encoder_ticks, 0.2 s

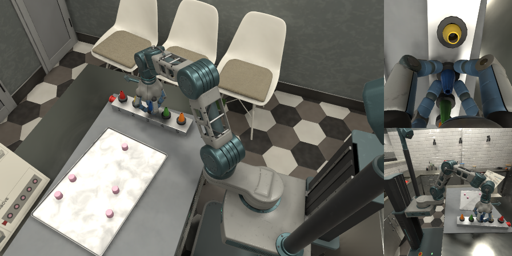R joints 4 30 26 92 -1 62 104, 573 -243 75, 0 0 -100, -74 -67 0, 34, tips 0 -26 157, 27 0 157, 0 27 158, -27 0 158. Torso joints 583. Base. Camera 228 496 993, 13 -59 -79, -96 -28 5
2095,2386,2343,3095,2042,2752,3236,34,0,-26,157,27,0,157,0,27,158,-27,0,158,583,0,0,2048

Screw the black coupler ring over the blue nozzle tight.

2105,2372,2348,3097,2044,2748,3157,38,0,-29,157,30,0,157,0,30,158,-30,0,158,583,0,0,2048
